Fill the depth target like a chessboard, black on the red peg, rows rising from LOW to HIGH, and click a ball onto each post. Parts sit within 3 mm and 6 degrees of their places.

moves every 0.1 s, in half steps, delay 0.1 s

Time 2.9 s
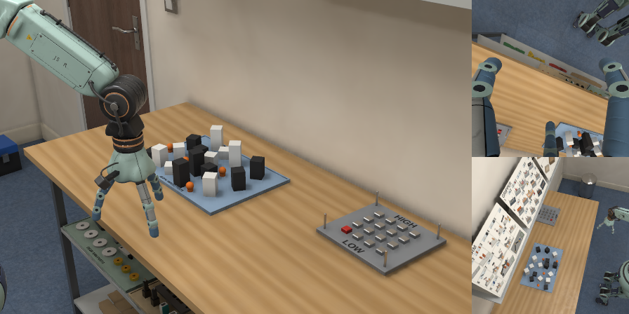C526 R445666521501600500446501584142t500418647i571541647m429541647e371558535

hold
R501492502
R503476501e500478500
R503462501e503458496
R505458502502500499500e506446495
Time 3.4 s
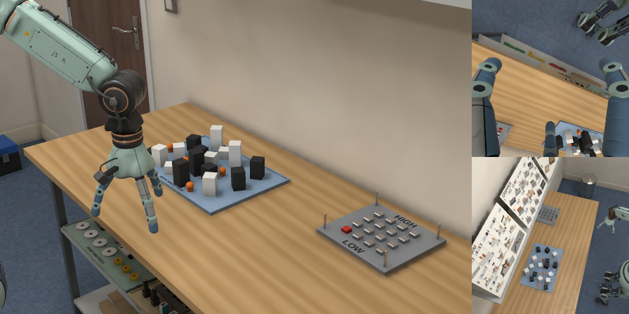C526 R445660521501600500446501584142t500418647i571541647m429541647e371554534

R504474503500500500500e509454496
R496488497498500501500e507474496
hold
R494502496
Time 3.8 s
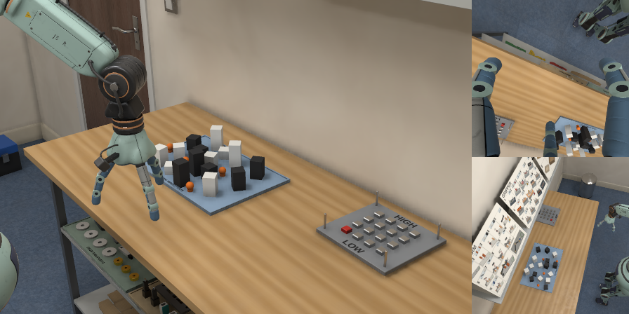C526 R446657522500600500446501584142t500418647i571541647m429541647e373548534

hold
hold
R503500505t500501500i499500500m501500500
R501502520500502500500t500512500i490494500m510494500
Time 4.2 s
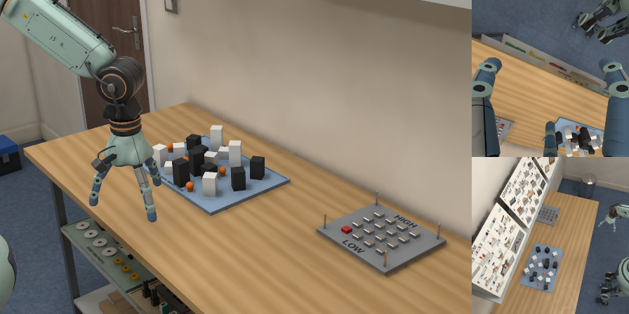C526 R445657522501600500446501584142t500418647i571541647m429541647e372548534

R500504540500504500500m510494500
R500508572503508501500t500510499i491495499m509495499
R499514597503510501500t500507499i491495499m509495499
R499516606503512501500t500506500i490495500m510494500
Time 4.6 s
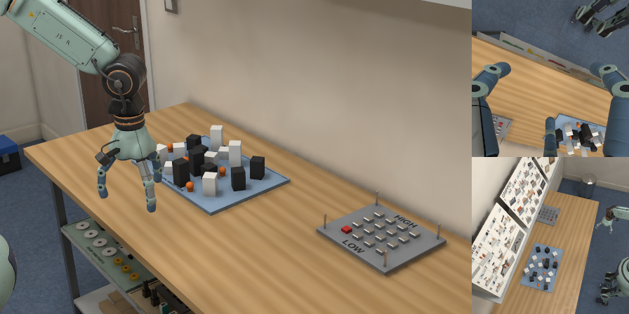C526 R445659536501600500450500587117t500433646i557533647m443533647e373548538

R498514608504512500500t500505500i490494500m510494500
R500514607504512500500t500506500i489494500m511494500
R500514607504512500500t500507500i490494500m510494500
R500514607504512500500t500508500i490494500m510494500
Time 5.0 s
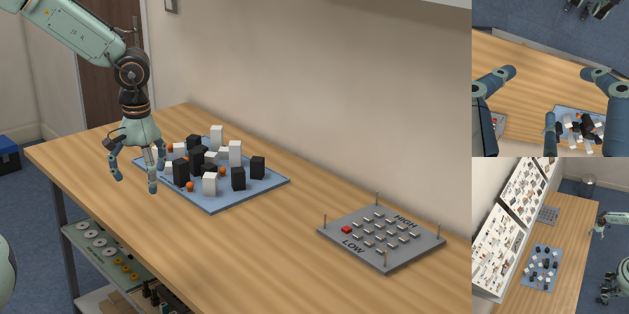C526 R445662560501600502458498591092t500441646i544526647m456526647e375550544

R500514607504512500500t500509500i490494500m510494500
R500516607505512502500t500509500i490494500m510494500
R501516606504512500500t500509500i495497500m504498500
R500516607504512500500t500512500i496497500m504498500
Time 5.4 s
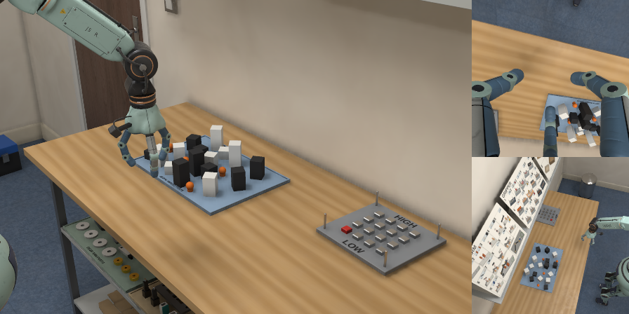C526 R445666583501600504467496594068t500452646i534520647m466519647e379553552

R498514608504510500500t500512500i497498500m504498500
R500514609504510500500t500502500i495497499m505497499
R501516606505512502500t500512497i481489494m519489494
R500516607505512502500t500505499i495497499m505497499
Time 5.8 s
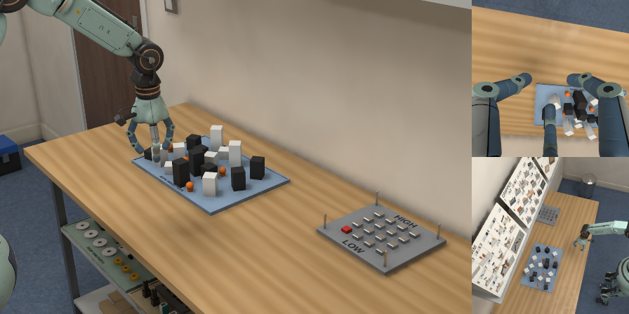C526 R444669607500600506475494597049t500463646i526515645m474515645e384558563

R500516609504512500500t500515496i487493495m513492495
R500516609504512500500t500497502i509506503m491505503
R500518607504512500500t500495502
R501520606504512500500
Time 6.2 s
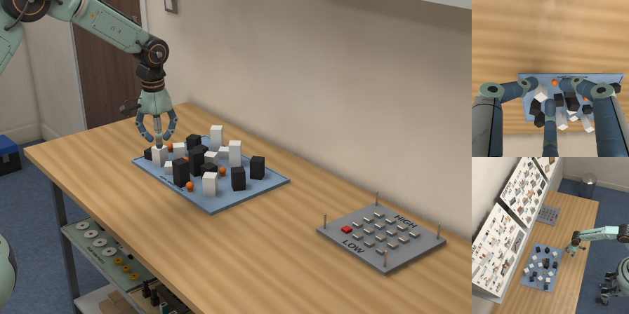C526 R444673631500600508484492598045t500467646i526515646m474515646e388567575

R501524606505512502500
R500526605505510502500
R500530603504510500500i501500500m499501500
R500536603504512500500
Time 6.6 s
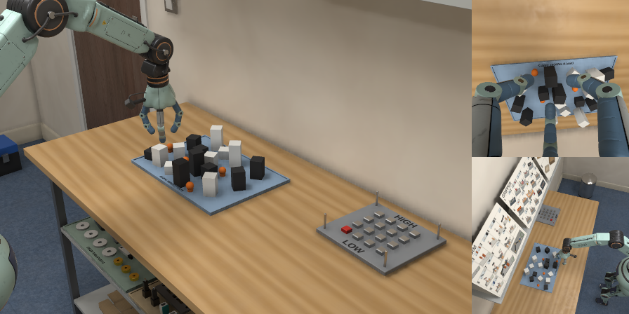C526 R444678654500599510492490599053t500465646i530518647m470517647e391580589

R502542599504512500500
R502548590504510500500
R501550575504510500500
R502542553504508500500
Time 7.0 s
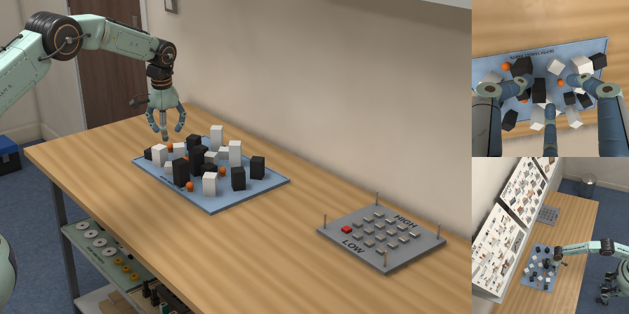C526 R444688674500599512501488599054t500465647i530517647m470518647e393598601

R502530530
R502514513503502501500
hold
hold
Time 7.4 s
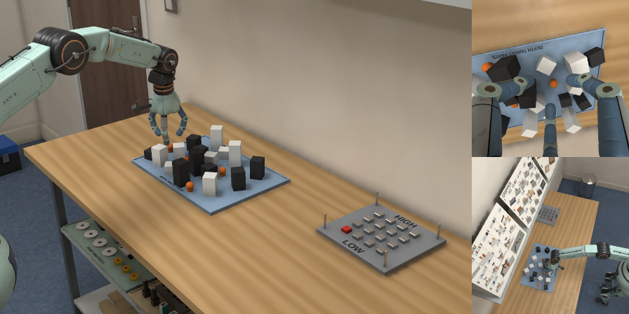C526 R444692678500599514503486599054t500465647i530517647m470518647e394604603

hold
R501518502501498497500
R503540505
R502566504
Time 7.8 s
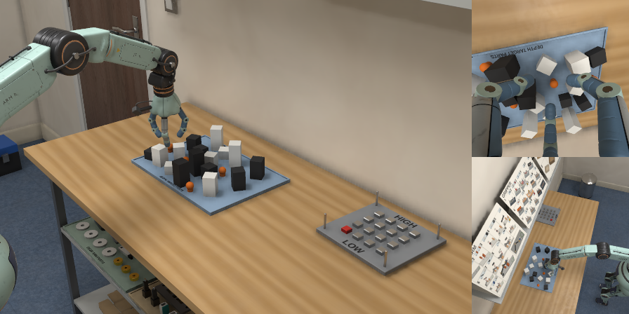C526 R444696679501599514502486599054t500465647i530517647m470518647e394606604

R503586501
R502586499
R500572500
R500548500
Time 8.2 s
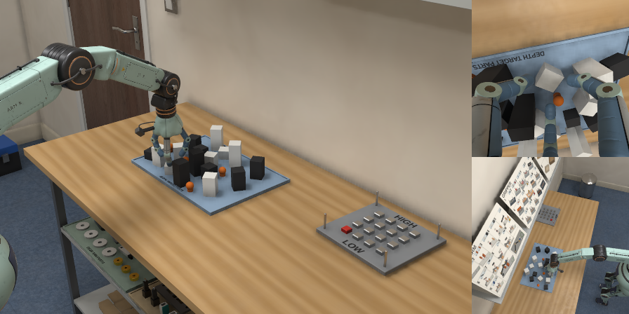C526 R444713679501599514502486599054t500465647i530517647m470518647e396616606

R500532500
R500516500
hold
hold
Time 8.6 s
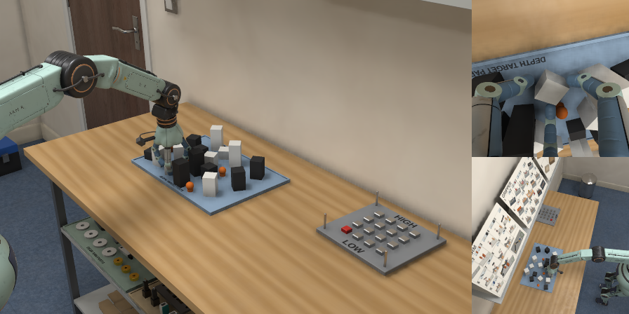C526 R444718679501599514502486599054t500465647i530517647m470518647e397619607

hold
Rt500505500i496497500m504497500
hold
Rt500505500i496498500m504497500
Rt500505500i495498500m505498500
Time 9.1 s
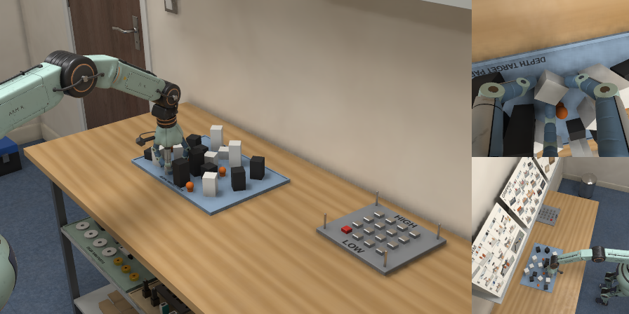C526 R444718679501599514502486599045t500470646i527515647m473515647e397619607

Rt500502500i498499500m502499500
Rt500503499i494497498m506497498
Rt500508496i487493494m513493494
Rt500514494i479489490m521489490
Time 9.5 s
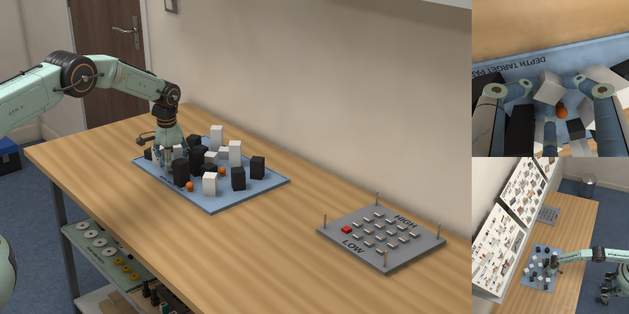C526 R444718679501599514502486599038t500474646i524513646m476513646e397619607

R500496500t500514494i479489490m521489490
R500478500
R501456497
R505428488500502500500
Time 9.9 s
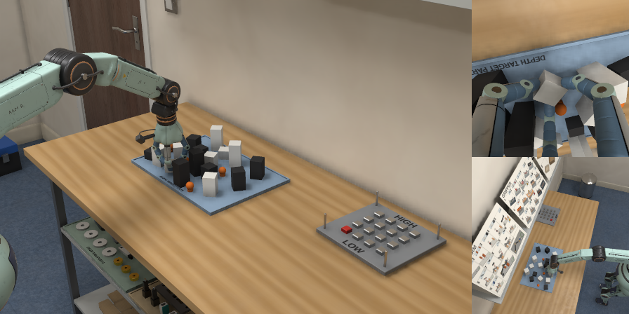C526 R444713679501599514502486599036t500475645i524512646m476512646e396615606

R512410474500508500500
R519414448500516500500
R530434425498522501500
R538452410496526502500
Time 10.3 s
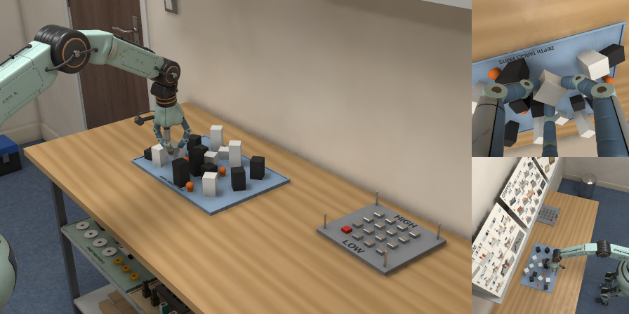C526 R449695668503599514513485598036t500475645i524512646m476512646e396597598

R540470404496528502500
R540480400498526501500
R542486399498526501500
R542490399498526501500
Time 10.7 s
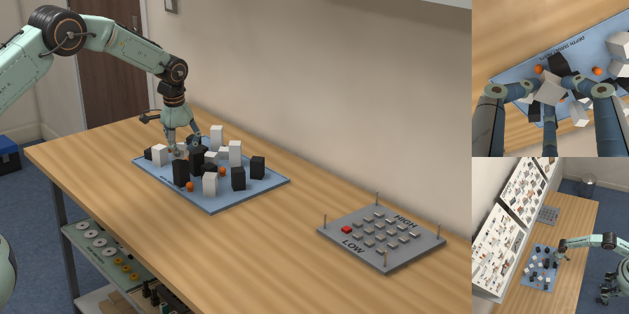C526 R458690646505599513533486594036t500475645i524512646m476512646e399586587

R543492398498526501500
R543492398500528500500
R542492399500528500500i479491491m521491491
R541492397498526501500
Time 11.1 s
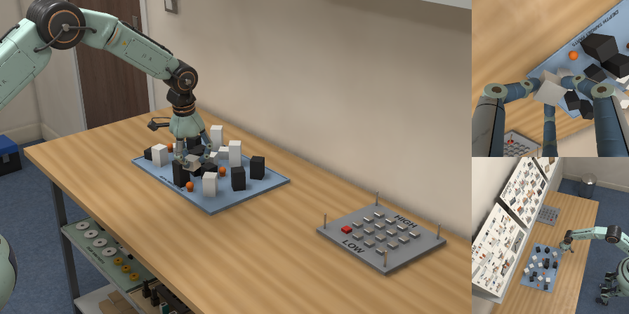C526 R467689624507599512551486585036t500475645i524512646m476512646e402579575

R542492399498526501500
R542494399498526501500
R543494398499526498500
R542498399499526498500
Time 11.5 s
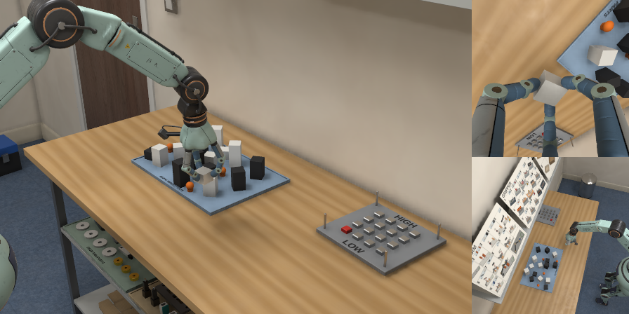C526 R477687601509599510567486573036t500475645i524512646m477512646e405576565

R540502400500526500500
R540508404500526500500
R537512412500522500500
R527510438500512500500
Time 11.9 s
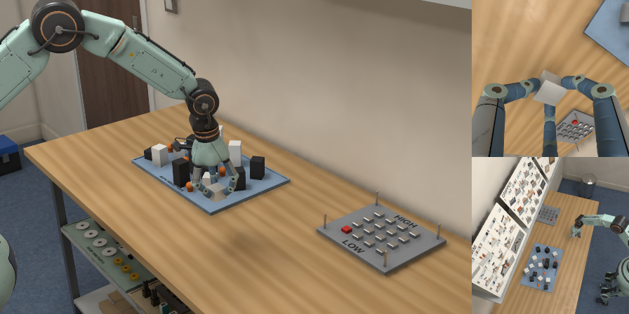C526 R485689580510599509580486559036t500475645i524512646m477512646e410577555

R516508461
R507504483
hold
R500500500
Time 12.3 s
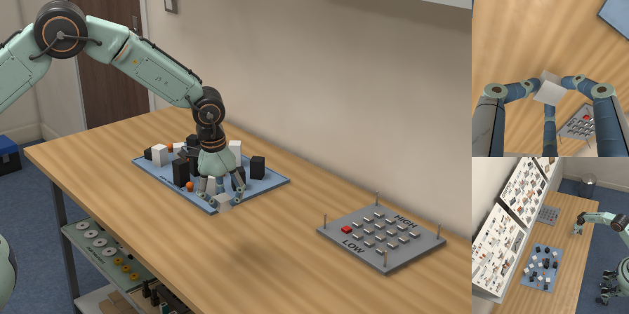C526 R488690575511599509581486558036t500475645i524512646m477512646e411578553

hold
Ri478491490m521491490
B505497501
B513492502
B523486504
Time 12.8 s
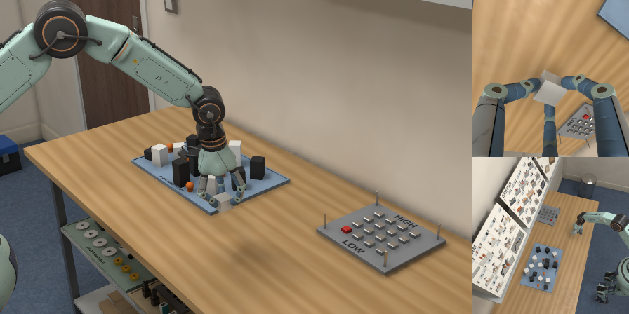C526 R491689575511599509580486558036t500475645i524513646m476512646e414578553

B532480505
B540476507
B546472508
B551469509
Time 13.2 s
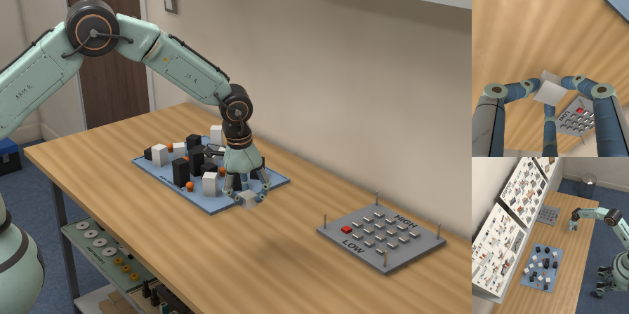C526 R509689579511599509579486560036t500475645i524513646m476512646e433578555

B554467509
B557466509
B556466509
B555467509
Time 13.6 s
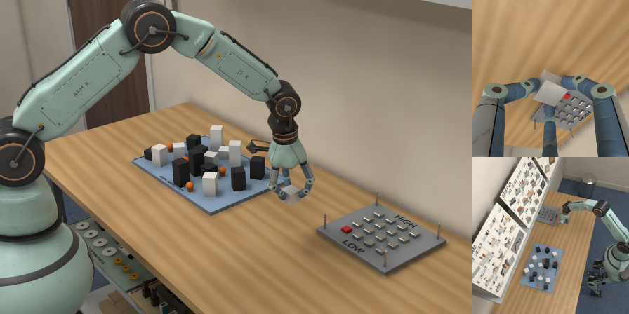C526 R537690584510599509577486562036t500475645i524513646m476512646e461578558

B551469509
B547471508
Ri478492490m522492490 B540475507
B534480506
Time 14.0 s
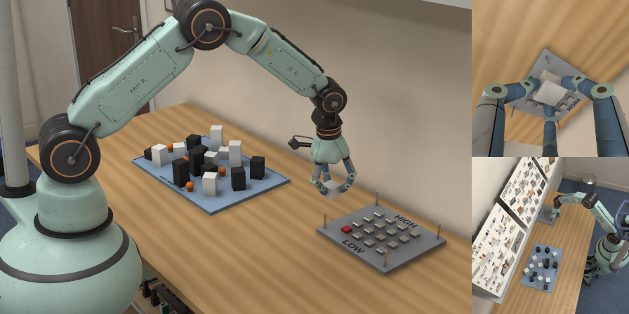C526 R560690589510599510576486564036t500476645i524513646m477513646e485578562

B525485504
B516490503
hold
hold
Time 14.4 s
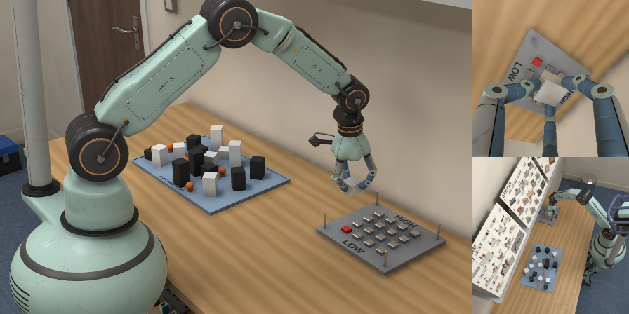C526 R569690592510599510575486564036t500476645i524513646m477513646e494578563

hold
hold
hold
Rt500511496
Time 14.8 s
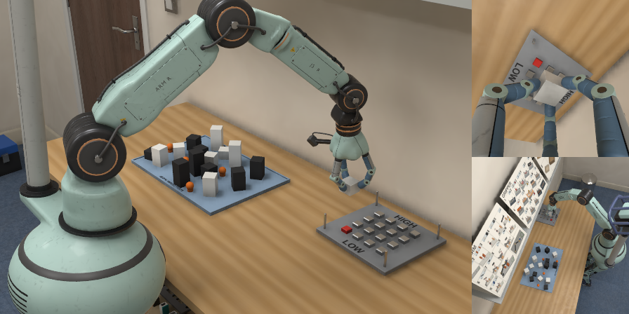C526 R568690592510599510575486564036t500476645i524513646m477513646e493578563

hold
hold
R505514487500502500500
R510530471500504500500
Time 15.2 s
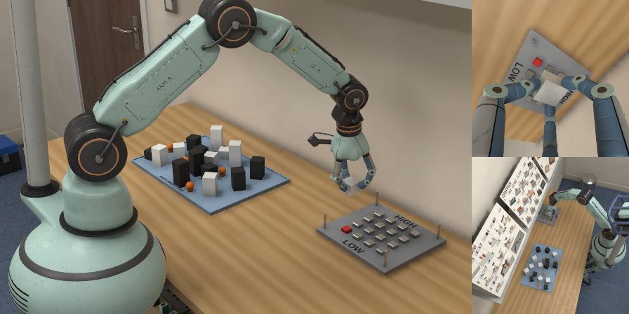C526 R568691591510599510576486564036t500476645i524513646m477513646e494579563

R517546454500508500500
R520554446500510500500
R515546454500508500500
R509528473500504500500
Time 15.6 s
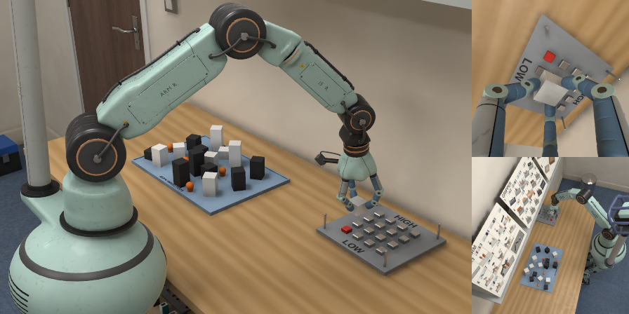C526 R572701581510599509579486559036t500476645i524513646m477513646e499584559

R505512487
hold
hold
hold
R498518501
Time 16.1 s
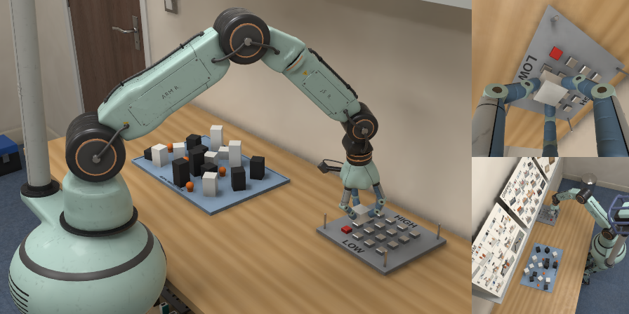C526 R572703579510599509580486559036t500476645i524513646m477513646e500585558

R498534501497500499500
R498546501
R500546500
R499538498
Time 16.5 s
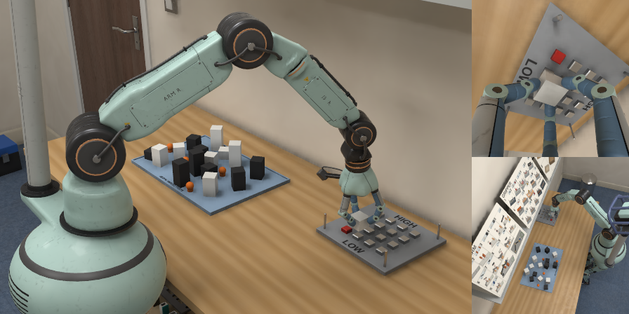C526 R572710579510599508580487559036t500476645i524513646m477513646e503590560

R502524499
R500518500i477492490m523492490
R500514500
R500510500
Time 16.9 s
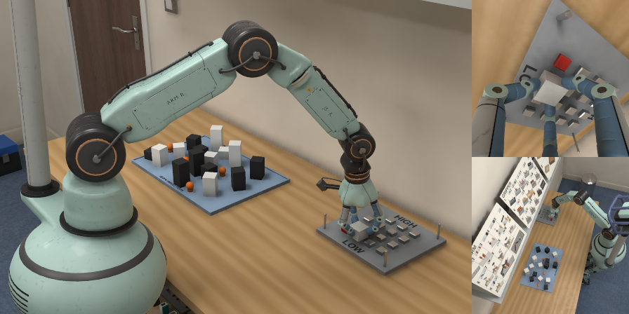C526 R572716579511599508580487559036t500476645i524513646m477513646e505593560

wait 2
Rt500508497i483493493m517494493
Rt500503499i494498498m506498498
Rt500499500i501501500m499500500
Rt500497500i502502500m498501500
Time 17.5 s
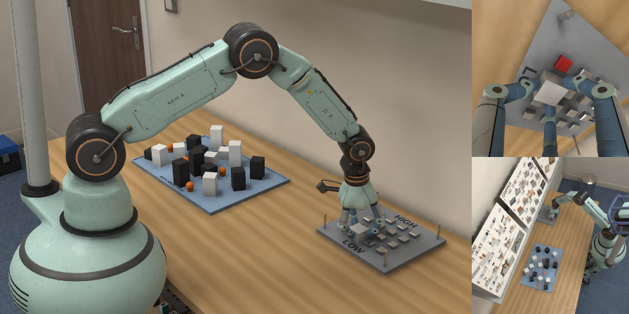C526 R572717579511599508580487559038t500475645i525514646m475514646e505594560

Rt500496500i503502500m497502500
Ri502501500
Rm499501500
Rt500498500m499501500
R500496500t500495501i503502500m497502500
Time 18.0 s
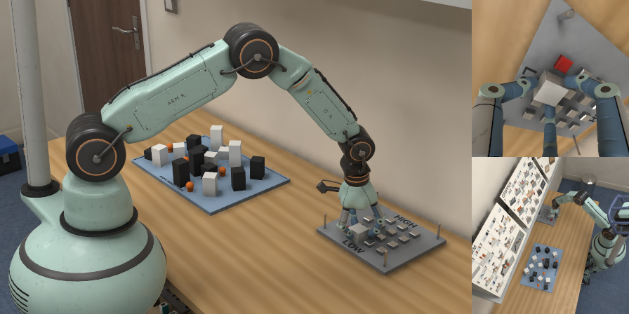C526 R572717579511599508580487559045t500471645i528515646m473515646e505594560

R500478500t500495501
R496456504
R481434516
R462422532499498503500
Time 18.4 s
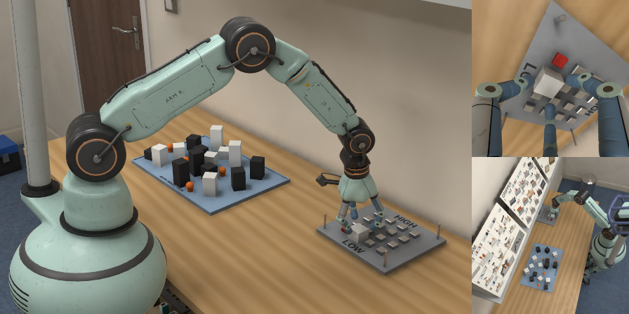C526 R570708580511599508580486559053t500466646i530517646m470517646e501587560

R443432548499496503500
R428454562496494502500t500499500
R420474569496494502500
R416486573499494503500
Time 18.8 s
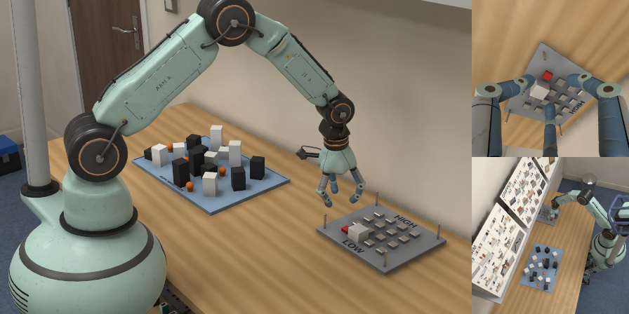C526 R556697593510599507577488562054t500465646i530517646m470517646e490575566

R416496573499494503500
R416500573497494504500
R414502574497494504500
R414504574499494503500
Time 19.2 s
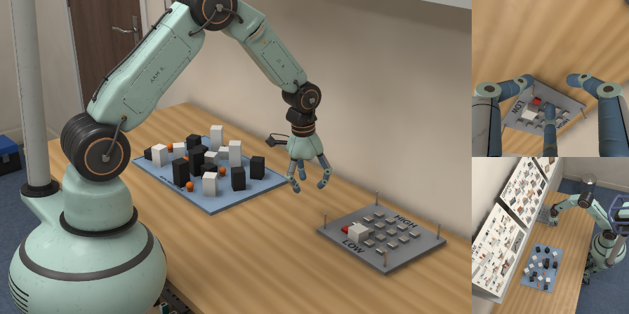C526 R537696609508600505575490566054t500465646i530517646m470517646e481571574

R416502573499494503500
R416502573499494503500
R416502573499494503500
R417502572499494503500
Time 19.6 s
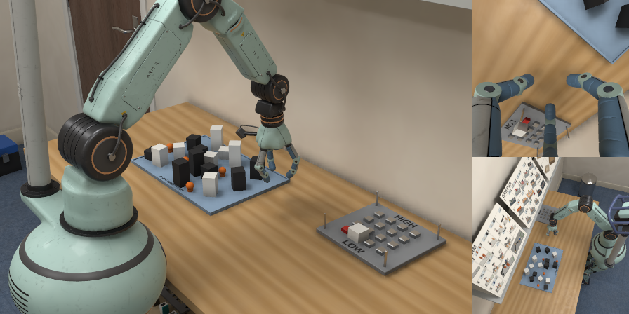C526 R518697625507600505572492569054t500465646i530517646m470517646e472569583

R416502573499494503500
R417502572499494503500
R417502575499494503500
R416502573499494503500
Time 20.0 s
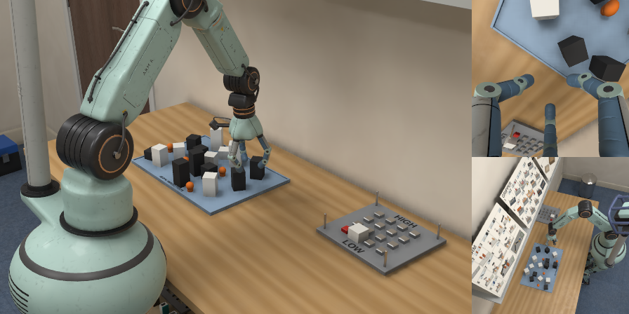C526 R499697642506600504569493572054t500465646i530517646m470517646e464570591

R416502573499496503500
R416504573499494503500
R417504572499494503500
R417502575499494503500
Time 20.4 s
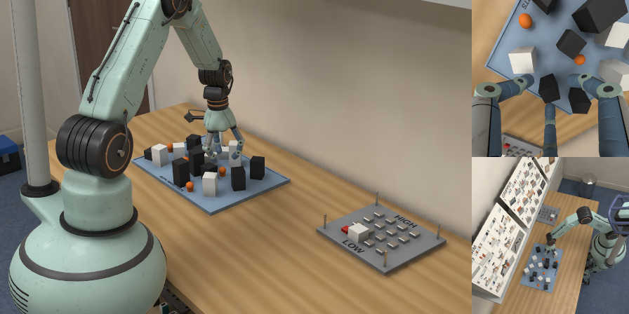C526 R480698658504600502566495575054t500465646i530517646m470517646e455573600

R417502575499494503500
R417504572499494503500
R417502572499494503500
R416502573499494503500
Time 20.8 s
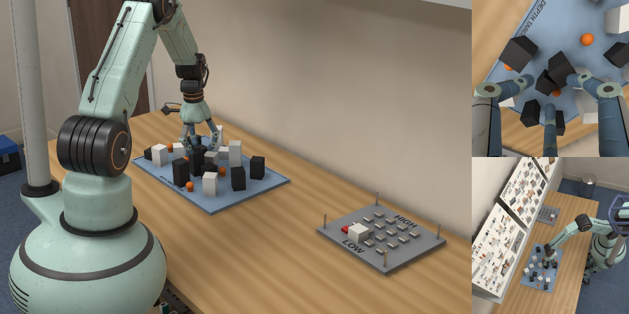C526 R462698674503600501563497578054t500465646i530517646m470517646e446579609

R416504573501494502500
R417504575501494502500
R417506575499494503500
R417510572500494504500
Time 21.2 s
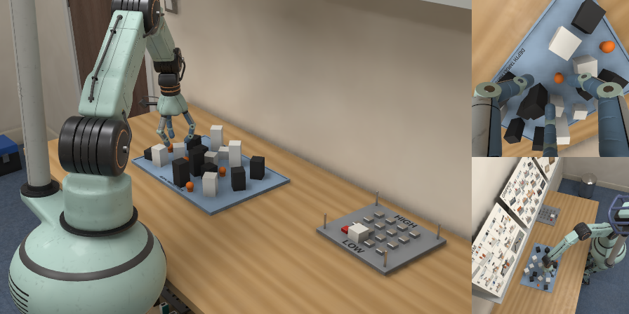C526 R443699690502600500559499581054t500465646i530517646m470517646e436588618

R418514569
R428516562501496502500
R447514546
R468510529
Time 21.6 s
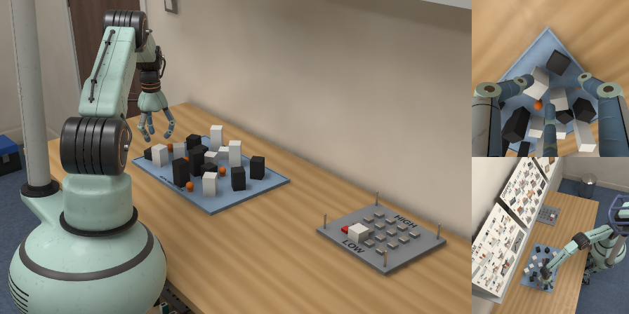C526 R427702703500600499557500582054t500465646i530517646m470517646e428601625

R487504513
hold
R500500500
hold
R500502500
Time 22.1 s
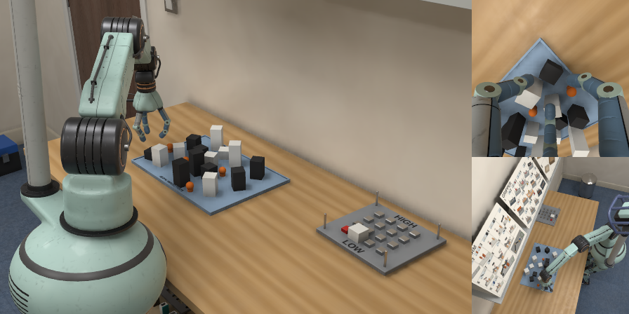C526 R426703705500600500557500582054t500465646i530517646m470517646e427603626

R498518501
R496536500
R498550501502500499500
R500556500
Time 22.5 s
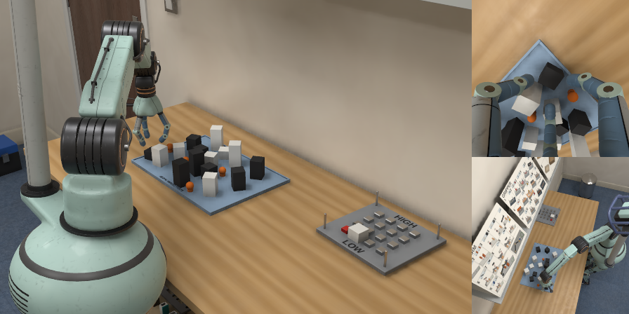C526 R425710705500600500557500582054t500465646i530517646m470517646e427607628

R500548500
R500530500
R500514500
hold
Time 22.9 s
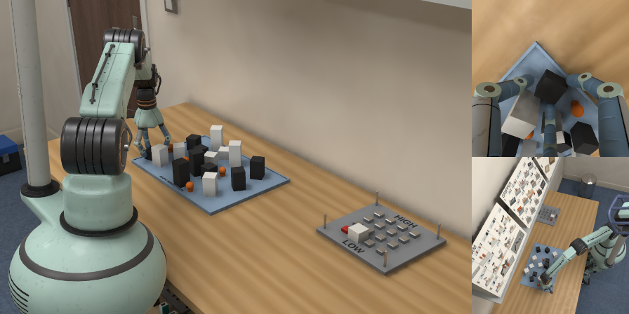C526 R425717705500600501557499582054t500465646i530517646m470517646e427612629

hold
hold
Rt500510500i492495500m508496500
Rt500504499i495497499m505497499
Rt500503500i497499500m503499500
